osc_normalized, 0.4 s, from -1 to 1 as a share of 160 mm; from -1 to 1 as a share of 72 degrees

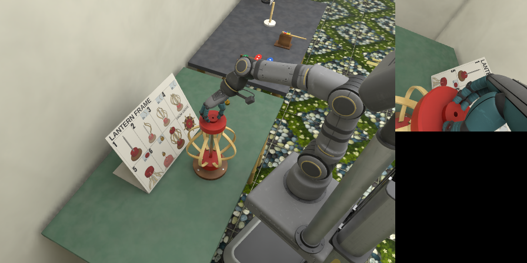R 412 117 308, 2 0 -100, 50 87 1, 27, tips 14 19 104, 21 58 105, 5 58 105. Base. Camera -57 639 1066, 46 -44 -77, -69 -72 0

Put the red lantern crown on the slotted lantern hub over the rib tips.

[0.000, -0.004, -0.079, 0.000, 0.000, 0.000, 0.71, 0.000, 0.000, 0.000, 0.000, 0.000, 0.000, 0.000, 0.000, 0.000, 0.000, 0.000, 0.000]
